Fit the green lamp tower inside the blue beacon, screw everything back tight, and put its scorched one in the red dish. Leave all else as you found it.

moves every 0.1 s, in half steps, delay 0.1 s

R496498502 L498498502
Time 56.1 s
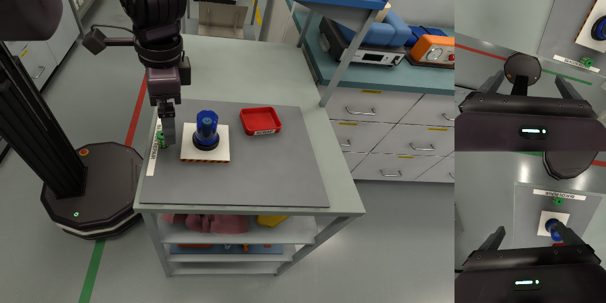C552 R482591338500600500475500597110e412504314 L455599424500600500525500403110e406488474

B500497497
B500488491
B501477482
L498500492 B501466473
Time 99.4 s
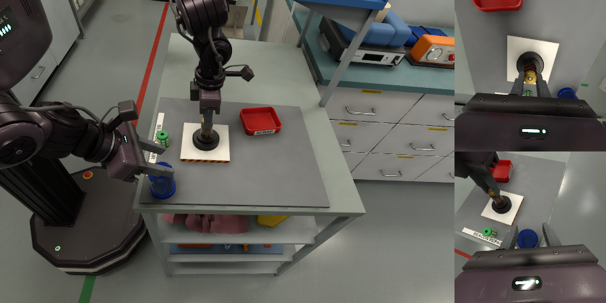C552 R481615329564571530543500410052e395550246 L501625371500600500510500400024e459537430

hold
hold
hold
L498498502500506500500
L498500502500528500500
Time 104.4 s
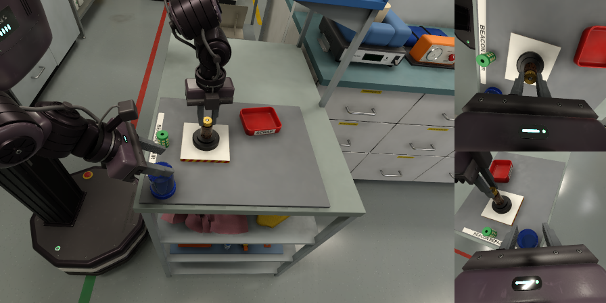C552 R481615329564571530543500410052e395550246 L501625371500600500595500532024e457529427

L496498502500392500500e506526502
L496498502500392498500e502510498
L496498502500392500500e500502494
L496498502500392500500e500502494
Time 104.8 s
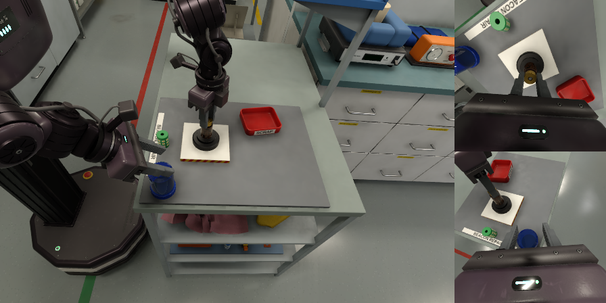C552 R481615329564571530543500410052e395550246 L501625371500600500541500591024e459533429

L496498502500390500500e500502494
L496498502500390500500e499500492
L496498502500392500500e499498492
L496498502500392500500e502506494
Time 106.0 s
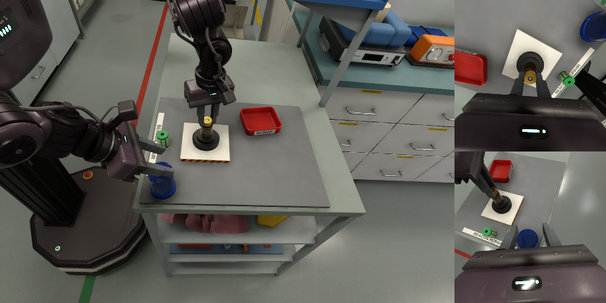C552 R481615329564571530543500410052e395550246 L501625371500600500413500451024e459533429

L496498502500392500500e500502496
L498498502500394500500
L498498502500410500500
L498498502500432500500
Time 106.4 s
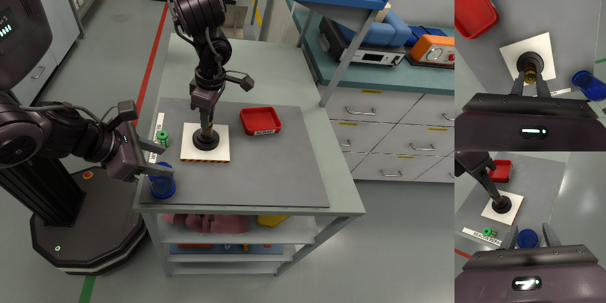C552 R481615329564571530543500410052e395550246 L501625371500600500477500403024e459534429

L498498502500462500500
hold
L496498502500498500500
hold
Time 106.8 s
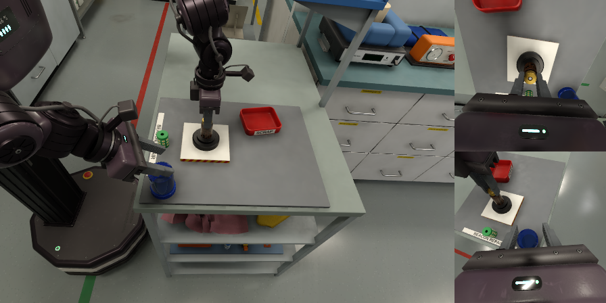C552 R481615329564571530543500410052e395550246 L501625371500600500509500400024e460537430

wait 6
L496498502500500500511
hold
hold
hold
hold
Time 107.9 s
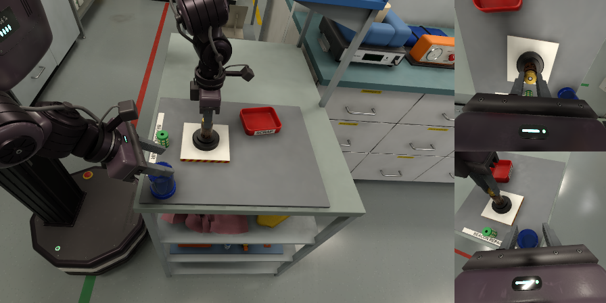C552 R481615329564571530543500410052e395550246 L501625371500600500509500400024e460537430

hold
L498498502500520500500
L498498502500554500500e495482490
L496498502500582500500
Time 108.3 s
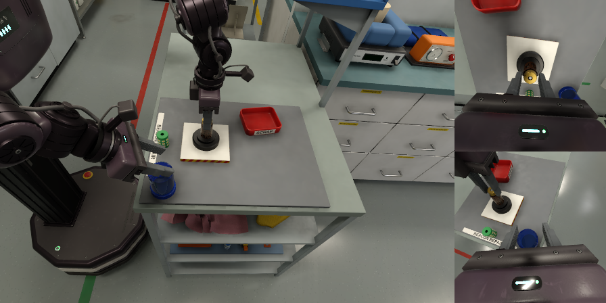C552 R481615329564571530543500410052e395550246 L500625371500600500503500400035e459537430

L496498502500598500500
L498498502500604500500
L498498502500608500500e491472485
L498498502498610500500
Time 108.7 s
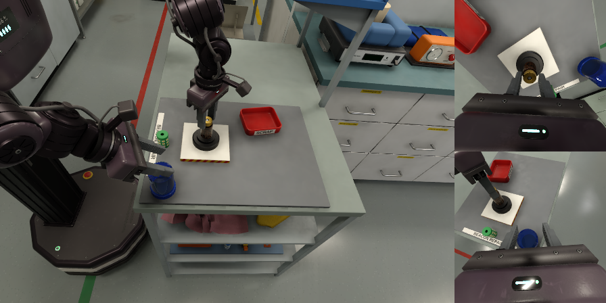C552 R481615329564571530543500410052e395550246 L500625371500600500437500422035e458532428

L498498502500608500500
L496498502500608500500e489472479
L498498502500608500500
L498498502500608500500
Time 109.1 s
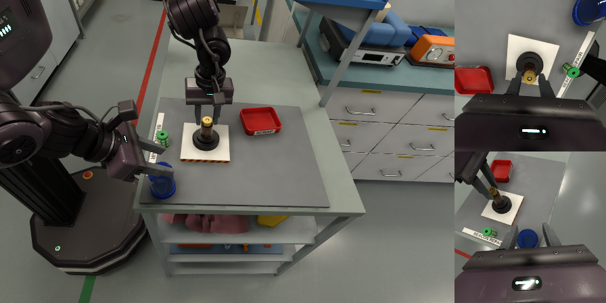C552 R481615329564571530543500410052e395550246 L500625371500600500400500494035e456525425

L498498502500608500500e496494492
L498498502498608500500e502506500
L498500504498608500500e502504498
L498498502500602498500e500502496
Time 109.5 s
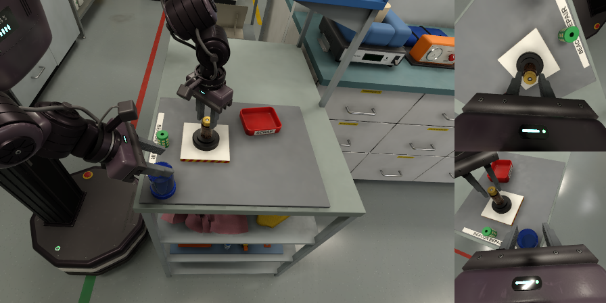C552 R481615329564571530543500410052e395550246 L500625370499600500429499570035e455522423

L496498502500592498500e500502496
L496498502500568500500e502506498
L498498502500532500500
hold
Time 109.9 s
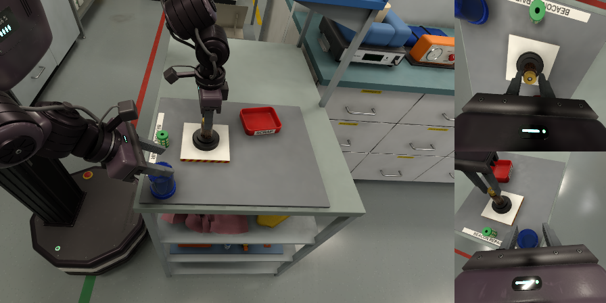C552 R481615329564571530543500410052e395550246 L500624371500600500488500599035e454522424

hold
L496498502500498500478
L496498502
hold
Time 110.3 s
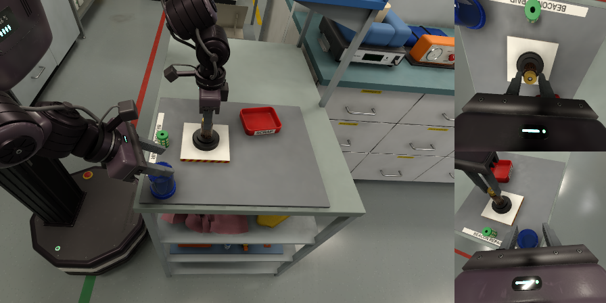C552 R481615329564571530543500410052e395550246 L500625371500600500491500600035e455522424

hold
hold
hold
hold
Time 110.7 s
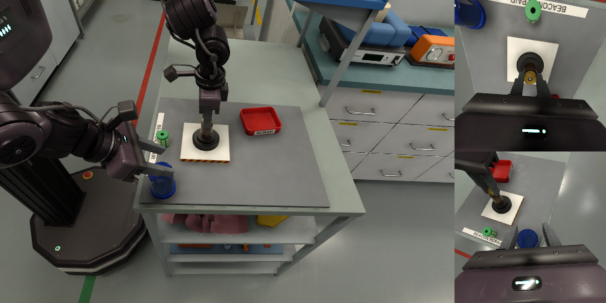C552 R481615329564571530543500410052e395550246 L500624371500600500491500600025e455522424

hold
L498498502500482500500
L498498502500448500500
L498496502500418500500
L498496502500400500500
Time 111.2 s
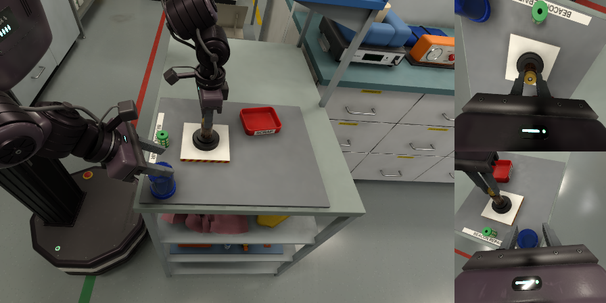C552 R481615329564571530543500410052e395550246 L500624370500600500473500596024e455524425

L498494504500394500500
L498494504500392500500
L496492504500390500500e506522506
L496492504500390500500e504514500
